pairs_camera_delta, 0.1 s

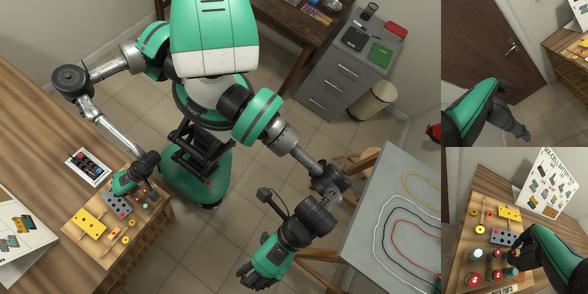R -336 168 834, -14 39 91, -90 33 -28, 5, tips 15 34 125, 15 63 126, 7 44 74, -10 40 66, -21 39 60. L 85 276 580, -14 39 91, 59 -71 39, 96, tips 15 12 123, 21 -106 124, 4 -106 125, -13 -107 122, -28 -104 102. Base. Camera 1798, 14 -39 -91

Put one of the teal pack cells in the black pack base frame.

R: position x=+0 y=+0 z=+0 grip=-5 thumb thumb_x=+2 thumb_y=+20 thumb_z=-8 index index_x=+4 index_y=-21 index_z=-8 middle middle_x=+0 middle_y=+0 middle_z=-3 ring ring_x=+0 ring_y=+0 ring_z=-3 little little_x=+1 little_y=+0 little_z=-3 | L: position x=+0 y=+0 z=+0 | base forward=+0 left=+0 turn_left=+0.0
